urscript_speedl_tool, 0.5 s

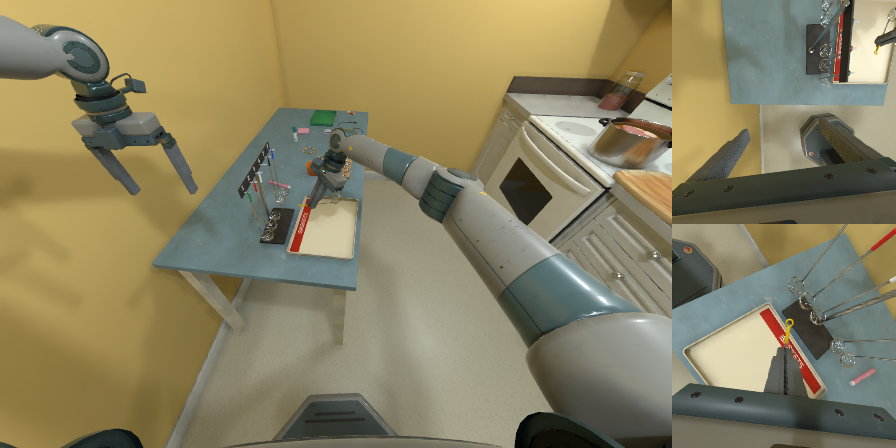R -85 544 614, -42 90 -5, -61 -25 75, 3. L -416 332 433, 0 100 0, 100 0 3, 128. Camera 692, 0 73 69, 100 0 0

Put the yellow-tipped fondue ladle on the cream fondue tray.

speedl(in_tool([-0.036, -0.050, 0.067, 0.30, -0.46, -0.39]), a=5) # right
rq_move(254) # right
speedl(in_tool([0.000, 0.000, 0.000, 0.00, 0.00, 0.00]), a=5) # left
rq_move(0) # left
